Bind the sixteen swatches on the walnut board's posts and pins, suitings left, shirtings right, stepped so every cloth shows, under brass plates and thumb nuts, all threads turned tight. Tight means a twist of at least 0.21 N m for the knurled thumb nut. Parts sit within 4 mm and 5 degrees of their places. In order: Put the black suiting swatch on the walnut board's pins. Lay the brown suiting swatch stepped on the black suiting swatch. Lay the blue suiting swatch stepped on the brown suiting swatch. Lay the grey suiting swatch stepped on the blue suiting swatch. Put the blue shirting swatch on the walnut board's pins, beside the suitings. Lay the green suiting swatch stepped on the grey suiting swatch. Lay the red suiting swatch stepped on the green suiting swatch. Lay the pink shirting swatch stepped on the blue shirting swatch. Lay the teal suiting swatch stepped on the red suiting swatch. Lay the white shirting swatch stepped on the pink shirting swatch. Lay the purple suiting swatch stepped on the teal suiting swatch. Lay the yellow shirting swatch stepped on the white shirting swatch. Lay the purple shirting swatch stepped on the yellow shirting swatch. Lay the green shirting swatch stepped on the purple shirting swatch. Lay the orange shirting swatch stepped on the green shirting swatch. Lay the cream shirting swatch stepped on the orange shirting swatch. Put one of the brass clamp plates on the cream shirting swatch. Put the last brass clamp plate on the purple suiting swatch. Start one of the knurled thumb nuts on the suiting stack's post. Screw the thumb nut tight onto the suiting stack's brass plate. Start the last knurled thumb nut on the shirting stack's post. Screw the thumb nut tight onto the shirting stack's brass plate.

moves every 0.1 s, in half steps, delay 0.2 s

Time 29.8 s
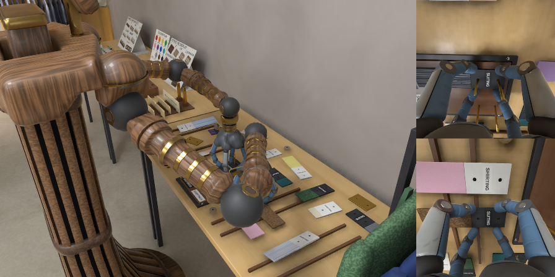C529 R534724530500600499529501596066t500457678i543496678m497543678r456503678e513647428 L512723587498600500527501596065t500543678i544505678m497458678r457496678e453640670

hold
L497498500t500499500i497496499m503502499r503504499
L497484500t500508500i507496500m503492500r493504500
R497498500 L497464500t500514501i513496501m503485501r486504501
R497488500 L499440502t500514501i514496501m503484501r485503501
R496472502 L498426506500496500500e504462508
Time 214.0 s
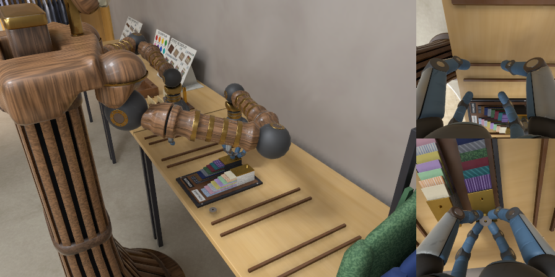C529 R519710591500600500554500584023t500479678i521500678m500521678r479500678e541638489 L454702621500600500528500596100t500560679i560500679m500440679r440500679e399616708

R497496498500592500500e490534500
R497496498501592498500
R498496499501592498500e490530500
R498496499500592500500
R497496498500592500500
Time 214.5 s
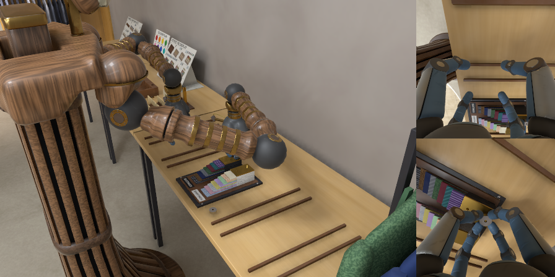C529 R519710591500600500600500510023t500479678i521500678m500521678r479500678e538647489 L454702621500600500528500596100t500560679i560500679m500440679r440500679e399616708

R497496498500592500500e486534504
R498496499500590500500
R498496499498584499500
R497496498498552499500e492518507
R497496498501518498500
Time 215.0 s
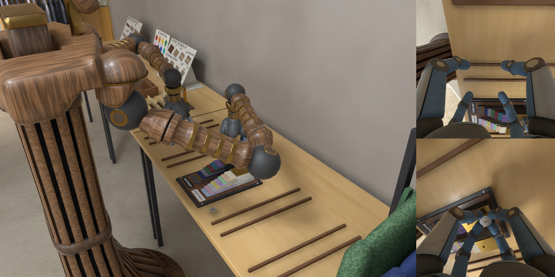C529 R519710591499600500570501429023t500479678i521500678m500521678r479500678e534657489 L454702621500600500528500596100t500560679i560500679m500440679r440500679e399616708

Rr514496492
Rt500510495i486500493m499487493r512496494
Rt500506497i491500496m499492496r507497497
R498496499498496499500t500502499i497500499m500497499r502499499
R498496499500494500500t500499500i500500499m500501500r500501500
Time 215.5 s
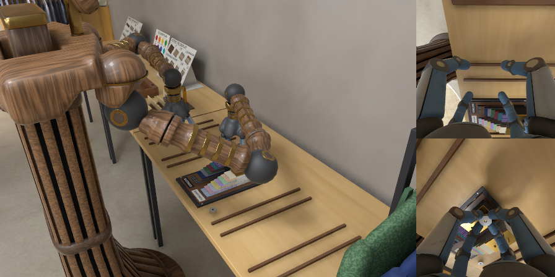C529 R519710591500600500551500414023t500479678i521499678m500521678r479499678e533660489 L454702621500600500528500596100t500560679i560500679m500440679r440500679e399616708

R498498499500492500500i501500500r499501500
R498498499500482500500t500498499i501500499m500501499r498501499
R498498499500452500500t500498499i502500499m500502499r498500499
R500498497500422500500t500495500i505500500m500505500r495500500e517464498
R498498499500410500500t500495500i506500500m500506500r494500500
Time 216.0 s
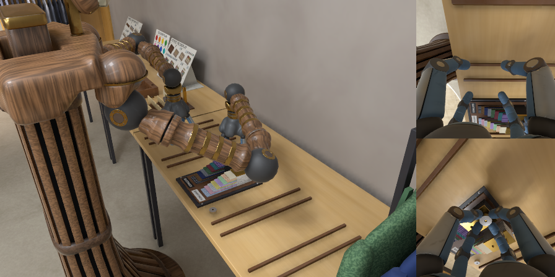C529 R519710591500600500558500419028t500477678i524500679m500524678r477499678e533659489 L454702621500600500528500596100t500560679i560500679m500440679r440500679e399616708

R498498499500408500500t500496501i504500501m500505501r496501501e516460500
R498498499500408500500m500502501
R498498499502408501500e513464500
R498498499502408501500r499500500
R500498497500408500500
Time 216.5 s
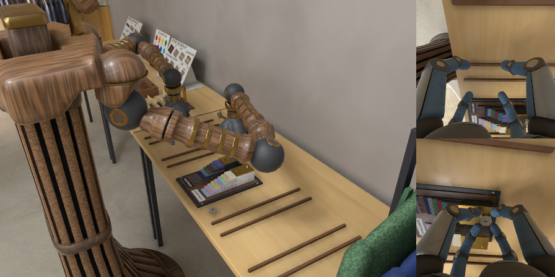C529 R519710591501600500598499480039t500471678i529500678m500529678r471500678e537649489 L454702621500600500528500596100t500560679i560500679m500440679r440500679e399616708

R500498497500410500500e510466503
R500498497500410500500
R498498499500408500500
R498498499500408500500e507470508
R498498499500408500500
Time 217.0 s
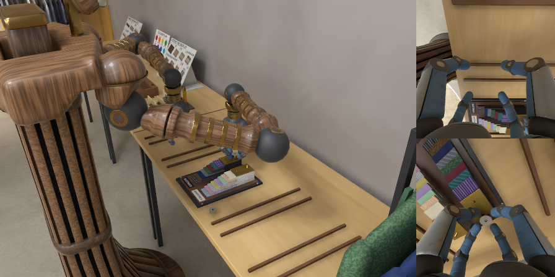C529 R519710591501600500571500570040t500470679i529500679m500530679r470500678e540639489 L454702621500600500528500596100t500560679i560500679m500440679r440500679e399616708

R498498499500408500500e506472505
R497500498500408500500
R498498499500408500500
R498498499500408500500e505474507
R498498499500408500500
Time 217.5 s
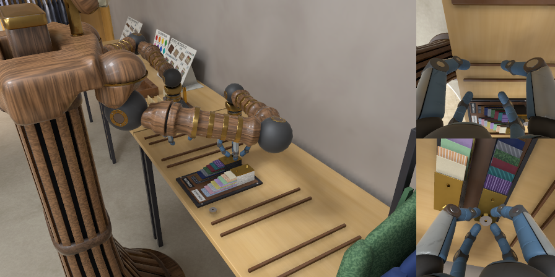C529 R519710591500600500489500599040t500470679i529500679m500530679r470500678e542632489 L454702621500600500528500596100t500560679i560500679m500440679r440500679e399616708

R498498499500408500500
R498498499500408500500e503476505
R500498497500410500500
R500498497500410500500
R497500498500408500500e502482507
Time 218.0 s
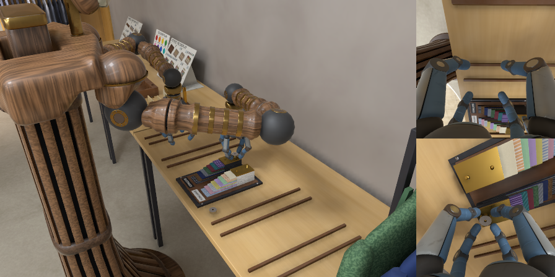C529 R519710591500600500415500553040t500470679i529500679m500530679r470500678e543625490 L454702621500600500528500596100t500560679i560500679m500440679r440500679e399616708

R498498499500408500500
R498496499500408500500
R498498499500408500500e502484504
R498500499500408500500
R498498499500408500500e502484504
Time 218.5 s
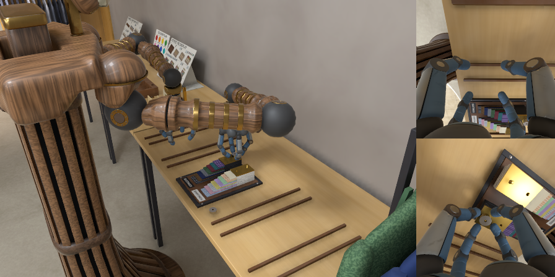C529 R519710591500600500405500468040t500470679i529500679m500530679r470500678e544619492 L454702621500600500528500596100t500560679i560500679m500440679r440500679e399616708

R498498499502408501500
R498498499502408501500e501482506
R500498497500410500500
R500498497500416500500
R498500499500448500500
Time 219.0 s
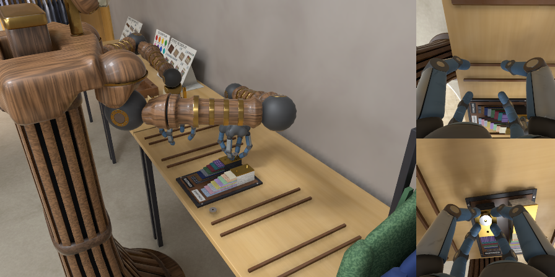C529 R519710591500600500467500406040t500470679i529500679m500530679r470500678e544614493 L454702621500600500528500596100t500560679i560500679m500440679r440500679e399616708

hold
R498498499502498501500
hold
hold
R498498499501502498500t500503500i497500500m500497500r502500500
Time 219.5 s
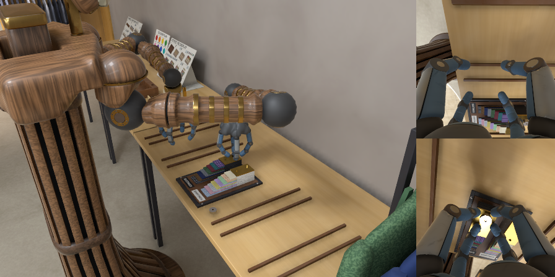C529 R519710591500600500507500400040t500470679i529500679m500530679r470500678e544613493 L454702621500600500528500596100t500560679i560500679m500440679r440500679e399616708

Rt500508500i492500500m500491500r507500500
R498500499500504500500t500512500i488500500m500487500r511500500
R498500499500506500500t500512500i488500500m500488499r511500500
R497498498500508500500t500502499i498500499m500497499
R497500498500516500500t500508494i488500493m500486492r510500494e499502507
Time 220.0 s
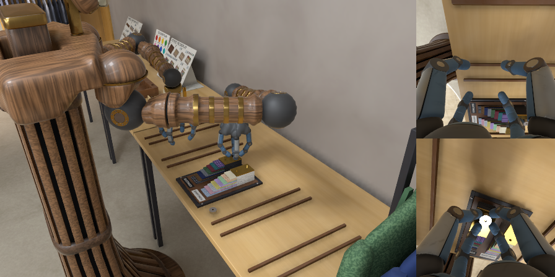C529 R519710591500600500505500400027t500477679i524500679m500523680r475500679e544613493 L454702621500600500528500596100t500560679i560500679m500440679r440500679e399616708

R498502496500546500500t500516489i478500485m500476484r519500486
R500500497500576500500t500518489i474501484m499473483r522499485e499510504
R498498499498586499500t500516491i478501487m499477486r519500488
R497496498498588499500t500517490i477500486m501475485r522501487
R497496498500588500500t500519489i474498484m502472483r524502485e498520499
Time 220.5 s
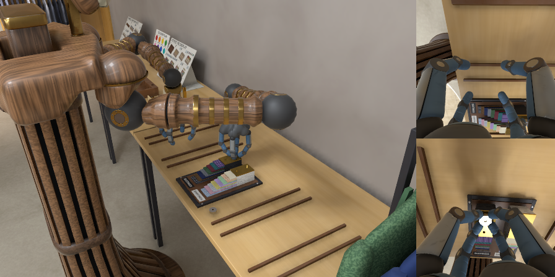C529 R519710591500600500470500405023t500479679i521500678m499521679r478499678e544614493 L454702621500600500528500596100t500560679i560500679m500440679r440500679e399616708

R498496499500588500500t500520488i473498483m503471482r526502484
R498498499500588500500e499516502
R498496499500588500500
R498496499500588500500e499514502
R498496499500590500500
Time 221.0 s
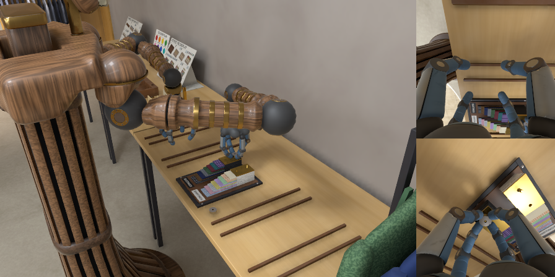C529 R519710591500600500408500460023t500479678i521501678m499521679r478499678e544619492 L454702621500600500528500596100t500560679i560500679m500440679r440500679e399616708

R498496499500590500500
R498496499500588500500e497520500
R498496499500588500500
R498496499498588499500
R498496499500588500500e497520500
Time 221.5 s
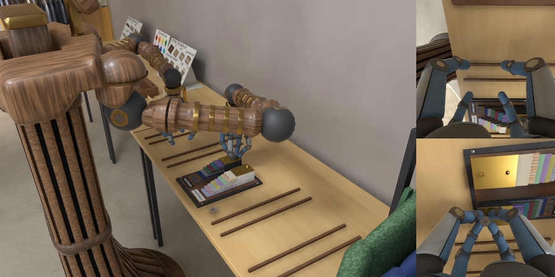C529 R519710591500600500410500544023t500479678i521501678m499521679r478499678e543624491 L454702621500600500528500596100t500560679i560500679m500440679r440500679e399616708

R498496499500588500500
R498496499500588500500i473497483m503471481r525503484e497518500
R498496499500588500500
R498496499500588500500
R498496499500588500500e496522499
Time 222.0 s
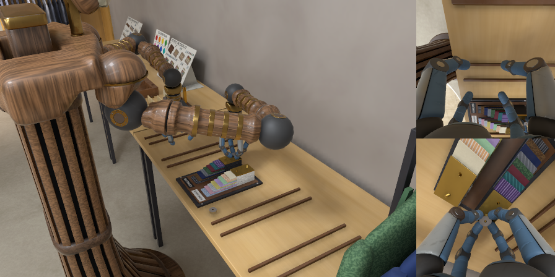C529 R519710591499600500466500594023t500479678i521501678m499521679r478499678e543630490 L454702621500600500528500596100t500560679i560500679m500440679r440500679e399616708

R498496499500588500500
R498496499500588500500
R498496499500590500500e493528502
R498496499500590500500
R498496499500588500500
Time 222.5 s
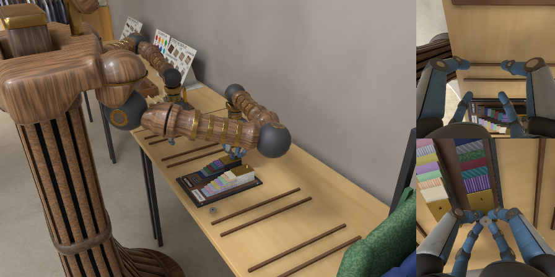C529 R519710591499600500556500583023t500479678i521500678m500521679r479500678e541637488 L454702621500600500528500596100t500560679i560500679m500440679r440500679e399616708

R498496499500588500500r524500485e492526504
R498496499498588499500
R498496499498588499500i473503483m497471481r524497485
R497496498500590500500i473507483m495471482r525495485e489532501
R497496498501584498500t500519489i474510483m492472482r524492485
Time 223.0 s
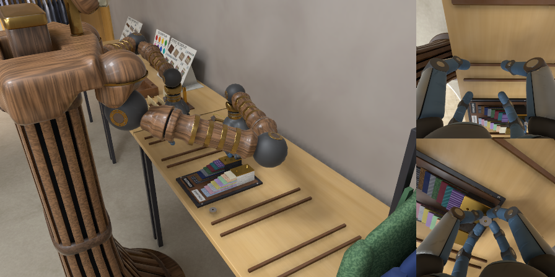C529 R519710591500600500599500511022t500479678i521495678m504521679r478504677e539645488 L454702621500600500528500596100t500560679i560500679m500440679r440500679e399616708

R498496499501550498500i475511484m490472482r523489486
R498494499500516500500i475512484m489472482r523488486
Ri475513484m488472482r523487486
hold
Ri475512484m488472482r524487485
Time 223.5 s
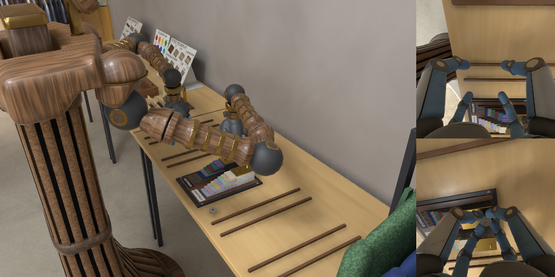C529 R519710591500600500590500455021t500480678i520494678m507520678r480506677e536652488 L454702621500600500528500596100t500560679i560500679m500440679r440500679e399616708

hold
R497494498
R495492496
hold
hold
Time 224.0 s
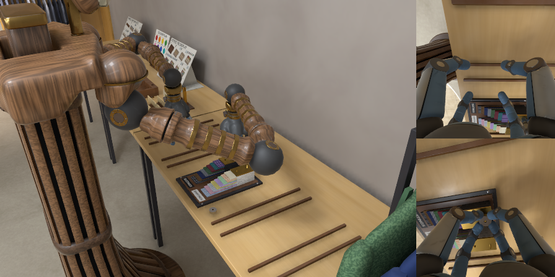C529 R519710591500600500590500456021t500479678i519500678m502520678r478500677e536652488 L454702621500600500528500596100t500560679i560500679m500440679r440500679e399616708

hold
R498494496500516500500
R498494496500536500500t501519489i476505485m493472482r525495485e498508503
R497494498500556500500
R497494498500568500500
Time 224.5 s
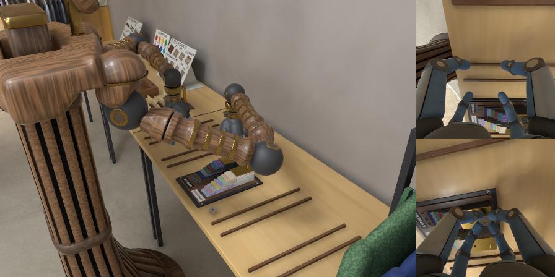C529 R519710591500600500588500452022t500479678i519501678m500520678r478498678e536652488 L454702621500600500528500596100t500560679i560500679m500440679r440500679e399616708

R497494498500546500500
R497494498
R497494498500504500500
hold
R497494498500506500500t501520488i476504485m492472482r525495485
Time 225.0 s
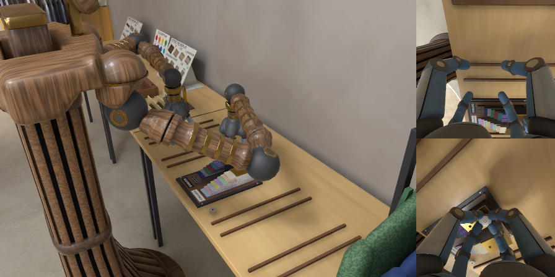C529 R519710591500600500562500422022t500479678i519501678m500520678r478499678e534657489 L454702621500600500528500596100t500560679i560500679m500440679r440500679e399616708

R497494498500518500500e500498503
R497494498500530500500
R497494498500532500500
R497494498500530500500
R497494498500520500500
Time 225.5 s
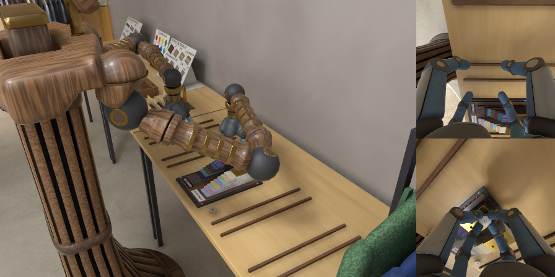C529 R519710591500600500553500415021t500479678i520500678m500520678r479500678e534658489 L454702621500600500528500596100t500560679i560500679m500440679r440500679e399616708

hold
hold
Rt501515491i481504489m493478487r519496489
R497492498t500505498i493502497m497492497r507498497
Rt500499500i501500500m500501500r499500500
Rt500499500
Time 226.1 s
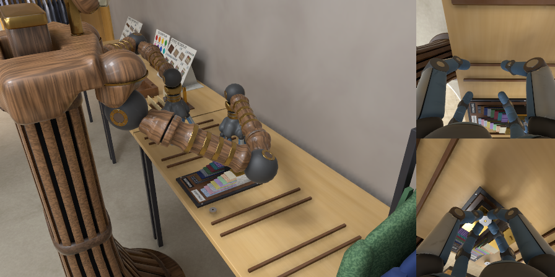C529 R519710591500600500541500409022t500479678i520499678m501520678r479501678e533660489 L454702621500600500528500596100t500560679i560500679m500440679r440500679e399616708

R498494499t500499499i501501499m499502499r498500499
Rt500498499i501501499m499502499r498500500
Rt500494499i505501499m499506499r494499500
Rt500490500i511501500m500510500r490499501
Rm500509501
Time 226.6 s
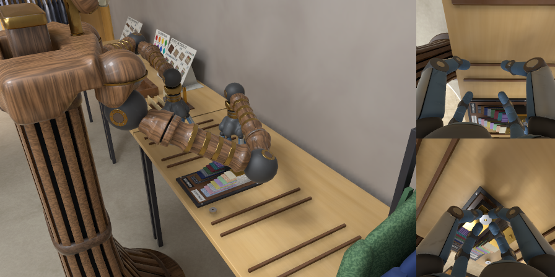C529 R519709591500600500540500409028t500476678i523499678m501524678r476501678e533660489 L454702621500600500528500596100t500560679i560500679m500440679r440500679e399616708

Rt500495501i507500501
hold
hold
R498500499
R501502498
hold
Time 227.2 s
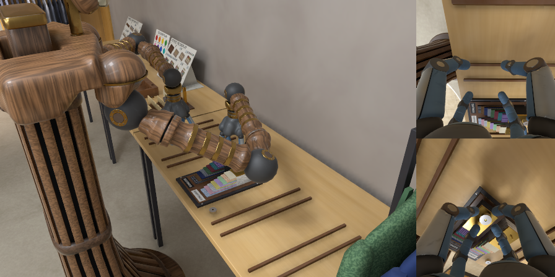C529 R519709591500600500540500408047t500466679i534500678m500533679r467500678e533660489 L454702621500600500528500596100t500560679i560500679m500440679r440500679e399616708

hold
hold
R497494498 L498496499
R497482498e503480502 L498484499e503488500
R498468499e503464502 L500466497e503472500
R498454499e502458504 L500454497e503460500
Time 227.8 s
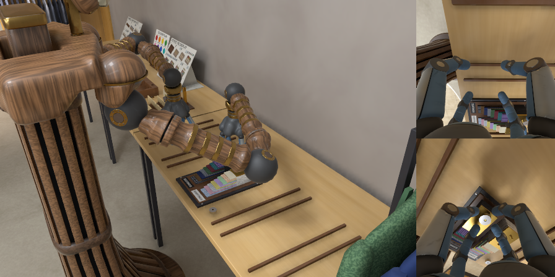C529 R519709590500600500540500408047t500466679i534500678m500533679r467500678e533660489 L454702621500600500528500596100t500560679i560500679m500440679r440500679e399616708

R498452499e502460504 L497452498e500458500
R498458499e500462503 L498458499e500462500
R498460499e500462503 L500460500e503462500
R498462499e500462503 L498462499e503464500
R498464499e499464502 L498464499e501466498
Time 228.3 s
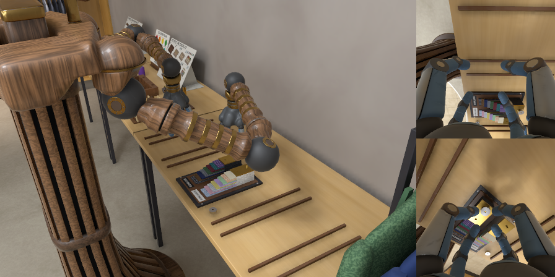C529 R519697591500600500540500409047t500466679i534500678m500533679r467500678e533649490 L454690621500600500528500596100t500560679i560500679m500440679r440500679e399605708

R498462499e499462502 L498462499e501464498
R498464499e499462502 L500464497e503466500
R500478497e498470499 L500478497e503476500
hold
R498498499
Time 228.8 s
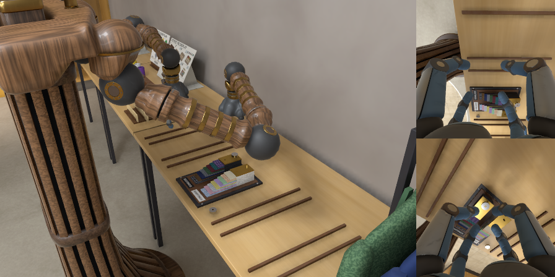C529 R519687591500600500540500409047t500466679i534500678m500533679r467500678e533638490 L454680621500600500528500596100t500560679i560500679m500440679r440500679e400595708

hold
hold
hold
R496498486501488498500 L497498498
R491498475501474498500
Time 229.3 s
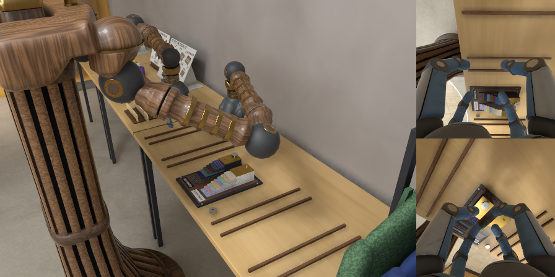C529 R519687591500600500540500409047t500466679i534500678m500533679r467500678e533637489 L454680621500600500528500596100t500560679i560500679m500440679r440500679e400594708

R486498463500462500500
R483502454499450502500e502484458
R482510445500440500500e501482447
R478516437500434500500e497482439
R477522436499430502500e495484435
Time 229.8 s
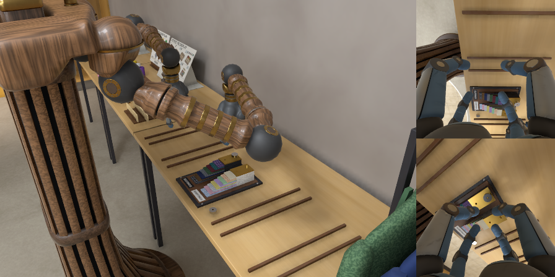C529 R516688582501600500569500428047t500466679i534500678m500533679r467500678e533635482 L454680621500600500528500596100t500560679i560500679m500440679r440500679e400594708

R477528436499428502500e493482438
R478532434500428500500e490480436
R478532434500428500500e488476437
R475532435499428502500e490472441
R475532435499428502500e491468444
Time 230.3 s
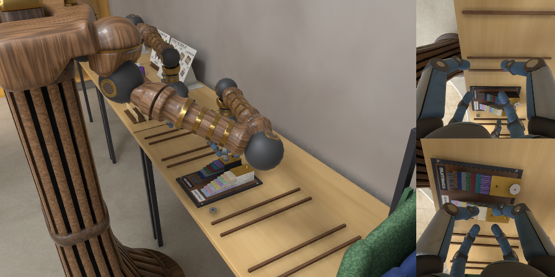C529 R510696564501600501599499489047t500466679i534499678m500533679r467500678e531630463 L454680621500600500528500596100t500560679i560500679m500440679r440500679e399594708

R477530436499428502500e489466446
R477528436499428502500e490460449
R475526435500428500500e490454451
R475524435500428500500e490450454
R477524436499430502500e492448458
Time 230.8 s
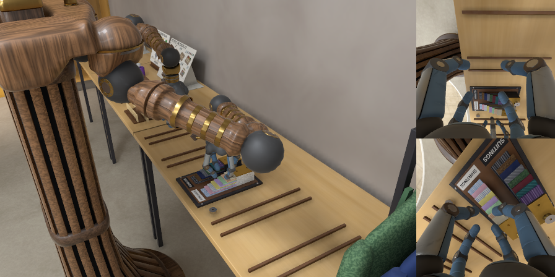C529 R504705546500600501583500556047t500466679i534499678m500533679r467500678e528620447 L454680621500600500528500596100t500560679i560500679m500440679r440500679e399594708

R477524436499430502500e493446467
R477522436500430500500e492444468
R479520440500432500500
R479518445499438502500
R483516454499448502500
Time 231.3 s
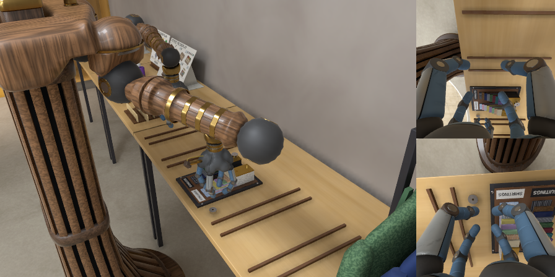C529 R497712528500600501528499596047t500466679i534499678m500533679r467500678e525606435 L454680621500600500528500596100t500560679i560500679m500440679r440500679e400594708

R487512464500462500500
R489508476500474500500
R494502488500486500500
hold
R497498500
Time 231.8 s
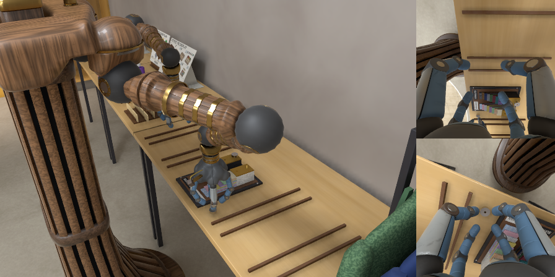C529 R494716518499600500489500599047t500466679i534499678m500533679r467500678e523596431 L454680621500600500528500596100t500560679i560500679m500440679r440500679e400594708

hold
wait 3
R496500502
hold
hold
hold
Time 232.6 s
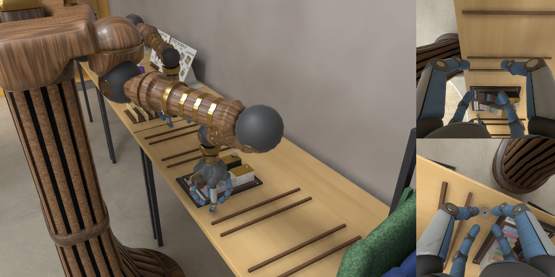C529 R494716518499600500488499599047t500466679i534499678m500533679r467500678e523595432 L454680621500600500528500596100t500560679i560500679m500440679r440500679e400594708

R500514500498500499500
R501528498
R500536500
R498536499
R498528499
R498520499
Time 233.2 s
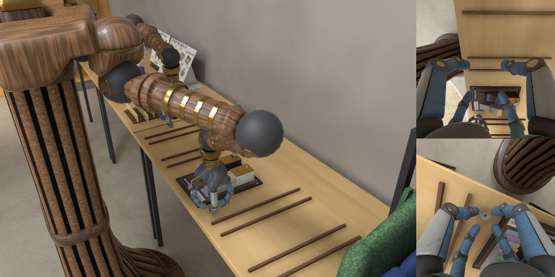C529 R494721518500600500488500599047t500466679i534499678m500533679r467500678e524600433 L454680621500600500528500596100t500560679i560500679m500440679r440500679e400594708

hold
hold
hold
hold
hold
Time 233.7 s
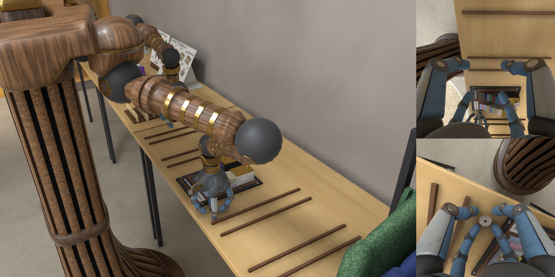C529 R494726518500600500488500599047t500466679i534499678m500533679r467500678e523604433 L454680621500600500528500596100t500560679i560500679m500440679r440500679e400594708

Rt500506500i495501500m500494500r505500500
Rt500511500i490501500m500489500r510500500
Rt500512500i489500500m500488500r511500500
Rt500511500i488500500r512500500
Rt500506500i495500500m500494500r505500500
R497500500t500500499m500499499r500500499
Rt500505497i495500497m500493496r505500497
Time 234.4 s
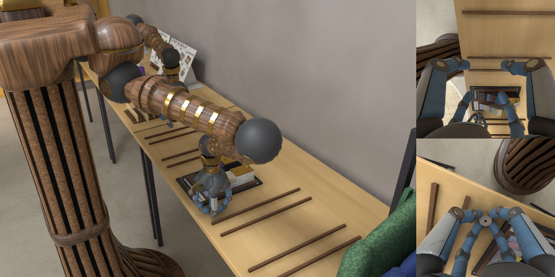C529 R494726518500600500488500599026t500478680i523500679m500523680r477500679e523604433 L454680621500600500528500596100t500560679i560500679m500440679r440500679e400594708

Rt500508496i491500495m500489494r510500495
Rt500511495i488500494m500486493r513500494
Ri489500494
Rt500509495m499486493
Rr511499494
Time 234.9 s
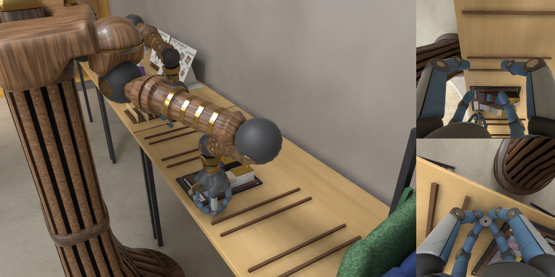C529 R494726518500600500488500599024t500479679i521500679m501522679r478501679e523604433 L454680621500600500528500596100t500560679i560500679m500440679r440500679e400594708

hold
hold
R498488499
R499476502500498500500
R505466509500484500500
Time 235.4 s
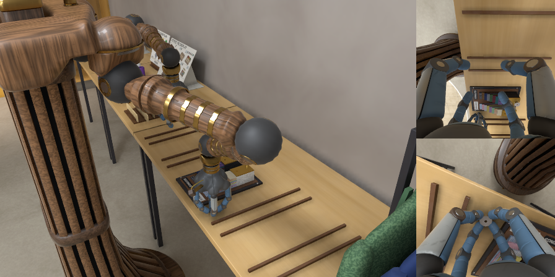C529 R494726518500600500488500599023t500479679i521500678m501522679r478501678e523604433 L454680621500600500528500596100t500560679i560500679m500440679r440500679e400594708

R511462519500468500500e534442544
R518462529500454500500e543428562
R524462537500442500500
R528462542500434500500
R528460542500430500500
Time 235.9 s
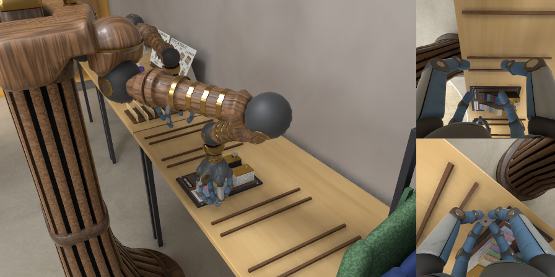C529 R498717523500600500461500592023t500479679i521500678m501522679r479501678e529592441 L454680621500600500528500596100t500560679i560500679m500440679r440500679e400593708

R528458542500430500500e519432566
R529462544500430500500i489501494m498486493r511498495e511450547
R529468544501428498500e507468539
R529474544503428500500e505480532
R529482541502428501500e506482538
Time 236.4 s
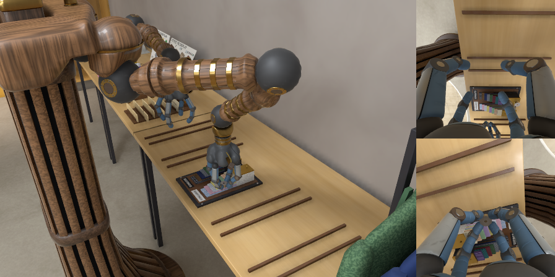C529 R507706535501600499412501547023t500479679i521500678m500522679r478500678e537572459 L454680621500600500528500596100t500560679i560500679m500440679r440500679e400594708

R531486542500428500500e508494532
R529492544500430500500e510500533
R529496544501430498500
R531498542501428498500e508502535
R528500542500428500500e509518525
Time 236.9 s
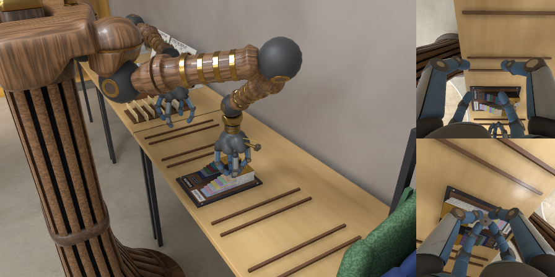C529 R515703547500600500402500479023t500479679i521501678m500522679r478500679e539568468 L454680621500600500528500596100t500560679i560500679m500440679r440500679e400594708

R528500542501428498500
R531498542501428498500
R531500542500430500500
R528502542501434498500
R523502536503440500500e504502537
